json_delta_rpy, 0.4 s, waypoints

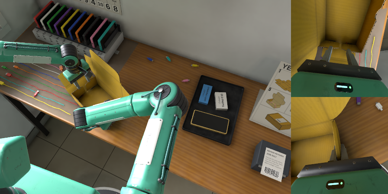R 507 29 29, 54 -27 -80, -46 -89 -1, 10. L 604 228 78, 3 -1 -100, -89 46 -3, 48. Base. Camera 94 -314 1044, 47 20 -86, 34 -94 -4

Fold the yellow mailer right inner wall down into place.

{"right": {"position": {"x": 1.2, "y": -2.0, "z": -21.8}, "rotation": {"roll": -0.3, "pitch": -0.1, "yaw": -0.6}, "grip": 0.07}, "left": {"position": {"x": -0.7, "y": 1.3, "z": -6.6}, "rotation": {"roll": 0.3, "pitch": 0.3, "yaw": 0.0}, "grip": 0.44}}
